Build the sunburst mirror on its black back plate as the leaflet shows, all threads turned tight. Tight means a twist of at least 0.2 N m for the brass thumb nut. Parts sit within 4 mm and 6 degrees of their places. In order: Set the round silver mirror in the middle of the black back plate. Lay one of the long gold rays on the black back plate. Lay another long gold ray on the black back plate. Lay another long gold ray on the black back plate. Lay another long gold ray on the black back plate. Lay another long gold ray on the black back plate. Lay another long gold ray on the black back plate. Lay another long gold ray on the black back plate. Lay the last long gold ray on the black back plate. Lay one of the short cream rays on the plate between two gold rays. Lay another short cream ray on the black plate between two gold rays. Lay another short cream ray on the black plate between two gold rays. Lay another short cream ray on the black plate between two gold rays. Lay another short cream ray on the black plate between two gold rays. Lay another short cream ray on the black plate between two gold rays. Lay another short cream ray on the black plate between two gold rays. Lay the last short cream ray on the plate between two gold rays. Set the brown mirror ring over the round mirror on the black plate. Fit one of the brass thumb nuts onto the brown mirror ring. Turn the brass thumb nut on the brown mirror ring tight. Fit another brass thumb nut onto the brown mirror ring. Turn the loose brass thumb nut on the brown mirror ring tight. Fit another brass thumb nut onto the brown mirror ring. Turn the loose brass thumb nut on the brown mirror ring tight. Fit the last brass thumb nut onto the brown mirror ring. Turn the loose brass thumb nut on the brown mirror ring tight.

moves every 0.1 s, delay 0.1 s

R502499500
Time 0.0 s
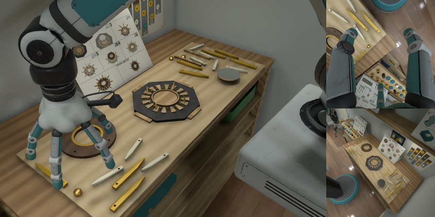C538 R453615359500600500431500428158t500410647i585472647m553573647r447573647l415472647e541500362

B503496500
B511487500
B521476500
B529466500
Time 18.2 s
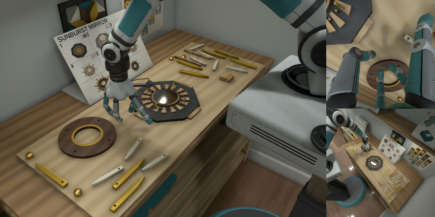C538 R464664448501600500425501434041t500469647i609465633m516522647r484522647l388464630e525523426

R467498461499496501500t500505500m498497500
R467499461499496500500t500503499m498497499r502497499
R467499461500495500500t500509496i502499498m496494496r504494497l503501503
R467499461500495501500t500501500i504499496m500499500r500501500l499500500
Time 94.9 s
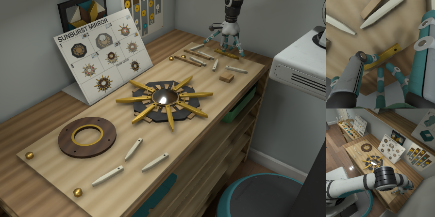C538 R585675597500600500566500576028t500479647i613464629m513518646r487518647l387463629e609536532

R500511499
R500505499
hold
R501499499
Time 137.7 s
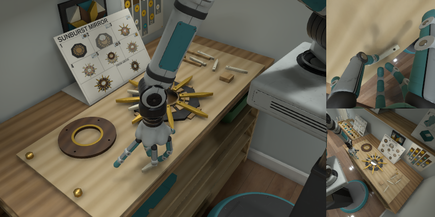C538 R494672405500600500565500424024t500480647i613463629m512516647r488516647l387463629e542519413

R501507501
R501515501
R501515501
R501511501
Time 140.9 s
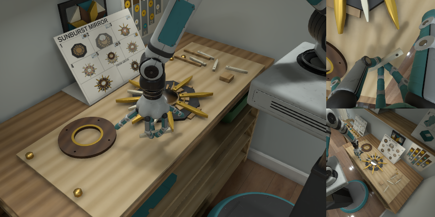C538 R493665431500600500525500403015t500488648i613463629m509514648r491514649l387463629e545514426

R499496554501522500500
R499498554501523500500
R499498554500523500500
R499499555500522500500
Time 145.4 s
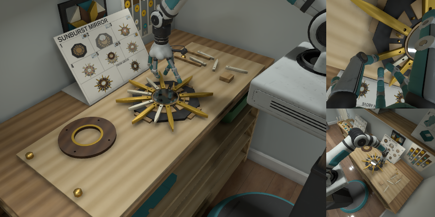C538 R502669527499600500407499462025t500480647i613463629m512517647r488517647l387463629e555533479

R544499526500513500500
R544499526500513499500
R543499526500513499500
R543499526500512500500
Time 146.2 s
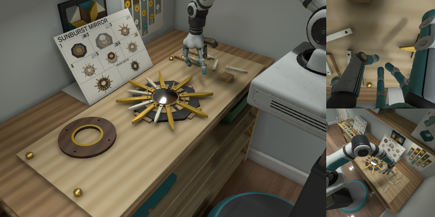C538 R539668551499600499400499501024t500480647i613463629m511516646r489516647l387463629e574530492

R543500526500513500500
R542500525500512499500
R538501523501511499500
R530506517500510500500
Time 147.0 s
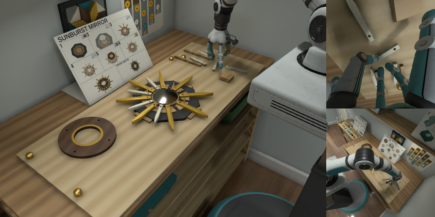C538 R568672569500600500405500531024t500480647i613463629m511516646r489516647l387463629e589535501

hold
hold
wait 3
R499500499
hold
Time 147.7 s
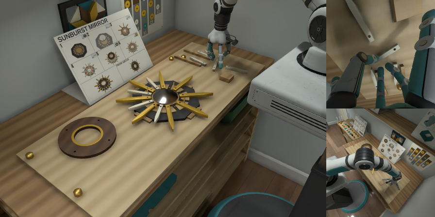C538 R568672569500600500405500531024t500480647i613463629m511516646r489516647l387463629e589535501

R500499499
hold
hold
R500507498
R500515498
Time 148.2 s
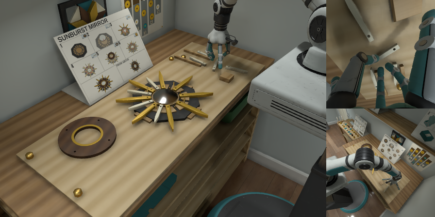C538 R567672569500600500405500531024t500480647i613463629m511516646r489516647l387463629e589535501

R500516498500499500500
R501511499
R501505499
hold
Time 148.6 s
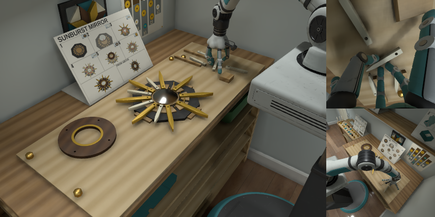C538 R567678568500600500405500530024t500480647i613463629m511516646r489516647l387463629e588539503

hold
hold
Rt500504500m499498500r501498500
hold
Rt500504500m499498500r501498500
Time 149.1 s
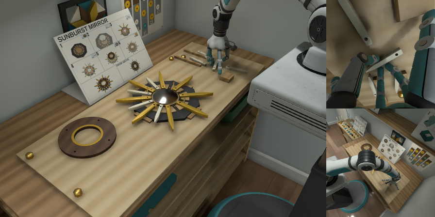C538 R567679568500600500405500530021t500482647i613463629m511515646r489515647l387463629e588540503

Rt500504500m499498500r501498500
Rt500504499m499498500r501498500
Rt500504499m499498500r501498500
Rt500504499m499498500
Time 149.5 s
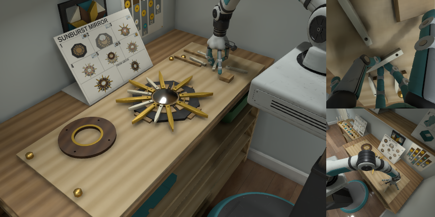C538 R567679568500600500405500530016t500486647i613463629m510514647r490513647l387463629e588540503

Rr501498500
Rm498498500
hold
Rr501498500
Rm499498500
R500498499
R499488498500503500500
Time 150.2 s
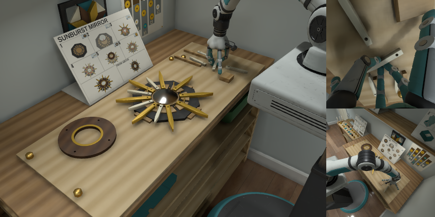C538 R567678568500600500405500530014t500487647i613463629m509513648r491513648l387463629e588540503

R497477495500505500500
R491471484501508500500
R484471472500512500500
R478476464500514500500
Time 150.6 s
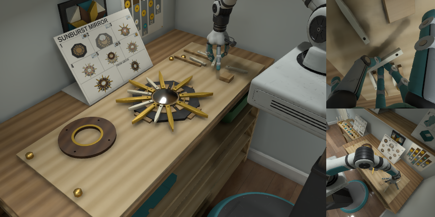C538 R565671565500600500407500538014t500487647i613463629m509514648r491513649l387463629e587532500

R475484458500514500500
R473490456499514500500
R473494456499514500500
R473497456500514500500
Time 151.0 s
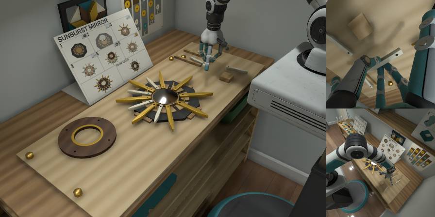C538 R555663548500600500418500557014t500487647i613463629m509514648r491513649l387463629e582521490

R473498455500514500500
R474499455499514501500
R474499456499513501500
R474501457499513500500
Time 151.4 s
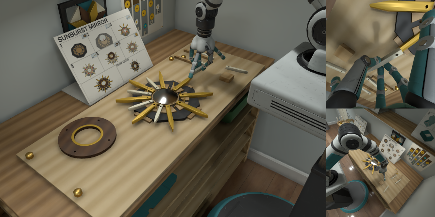C538 R542662528500600501432500573014t500487647i613463629m509514648r491513649l387463629e574515481

R475502460500513500500
R481505468500511501500
R488508478500508501500
R495506489
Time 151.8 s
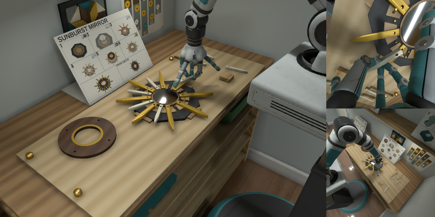C538 R531664511500600501447499585014t500487647i613463629m509514648r491513649l387463629e567513473

R499501497499501500500
hold
R502499500
R502501500500500501500
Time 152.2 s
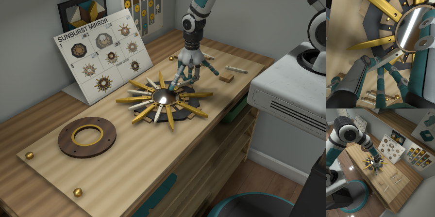C538 R530665508500600500450500587014t500487647i613463629m509514648r491513649l387463629e565514472

R502506500501500502500
R503512500503500503500
R503514500
R502513500501500501500
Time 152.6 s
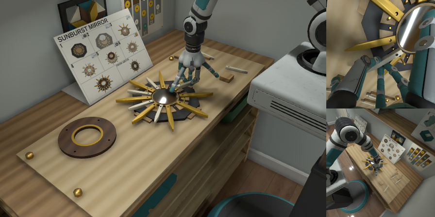C538 R530668508498600502450497587014t500487647i613463629m509514648r491513649l387463629e565515473

R501510500
R501506500
R501505499
R500504500
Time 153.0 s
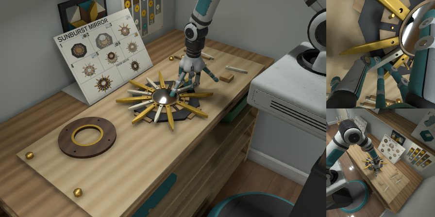C538 R530673508497600503450496587014t500487647i613463629m509514648r491513649l387463629e563519475

R500503500
R501503500
hold
hold
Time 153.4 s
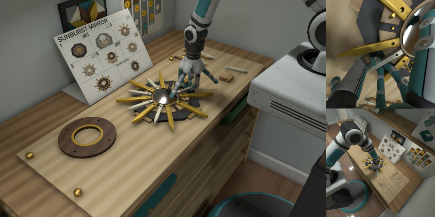C538 R530675508497600503450496587014t500487647i613463629m509514648r491513649l387463629e562520476

hold
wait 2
R502500500
hold
hold
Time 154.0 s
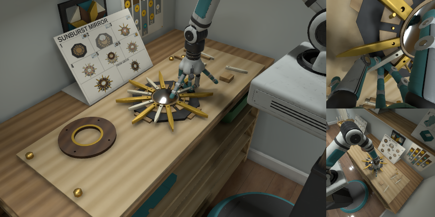C538 R530675508497600503450496587014t500487647i613463629m509514648r491513649l387463629e562520476

Rt500502499
Rt500501500m500499500r500499500
Rt500499500m500501500r500501500
R501499500r499501500
Rt500499500m501501500
R501497501t500499500r499501500
R502488501500501500500t500497500m502503500r498503500
R506480503500503500500t500494499m503504499r497504499
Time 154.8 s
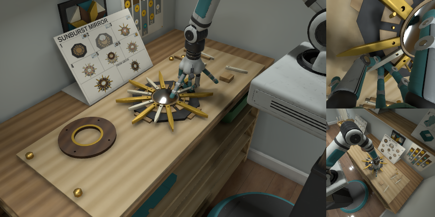C538 R530675509497600503450496587018t500486648i613463629m510515649r490515649l387463629e562520476

R517480511500508500500m502502499r498502499
R530485520500513500500t500497500m501500499r499500499
R537491527499516500500m500499499r500499499
R540495529499518499500m500499499
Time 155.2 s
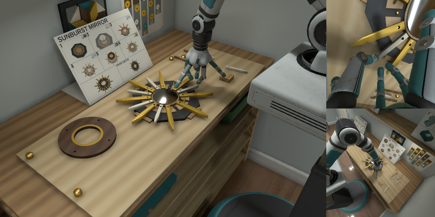C538 R539667515497600503463496593025t500480647i613463629m512517647r488517647l387463629e569514476

R541498529499518499500t500501499r501499499
R541499529500517500500m500499500
R541500529500517500500
R540499529500517499500
